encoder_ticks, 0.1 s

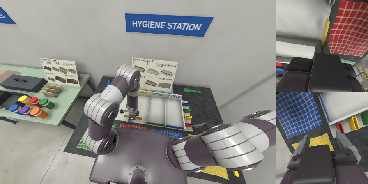R joints 64 15 65 78 22 44 -161, 229 -397 134, 9 42 -90, 98 -21 0, 92. L joints -23 30 40 116 0 -6 -67, 287 93 93, 0 0 -100, -100 0 0, 7. Torso joints 833. Base. Camera 13 10 873, 57 9 -82, 16 -99 0
2772,2221,2790,2937,2302,2549,217,92,1789,2388,2509,3365,2046,1981,1284,7,833,0,0,2048

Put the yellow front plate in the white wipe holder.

2773,2221,2790,2937,2302,2549,217,92,1726,2406,2507,3341,2042,1988,1351,0,833,0,0,2048
